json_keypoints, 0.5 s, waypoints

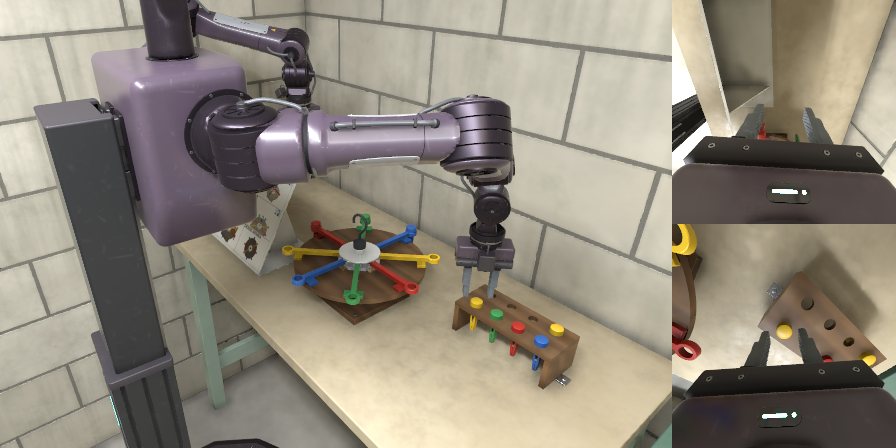R 547 -268 115, 0 0 -100, 75 -66 0, 40. L 473 339 271, 0 0 -100, 100 0 0, 56. Base. Camera -182 -817 743, 49 73 -47, 83 -56 -1
{"right": {"points": [547.0, -268.7, 235.2, 524.8, -248.5, 115.2, 569.9, -288.3, 115.2]}, "left": {"points": [472.6, 339.7, 390.9, 511.0, 339.3, 270.9, 434.6, 339.5, 270.8]}, "base": [0.0, 0.0, 0.000]}

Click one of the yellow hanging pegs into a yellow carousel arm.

{"right": {"points": [547.0, -269.6, 213.2, 524.6, -249.4, 93.2, 569.7, -289.2, 93.2]}, "left": {"points": [472.5, 339.8, 390.8, 511.1, 339.4, 270.9, 434.7, 339.6, 270.7]}, "base": [-0.1, 0.0, 0.000]}
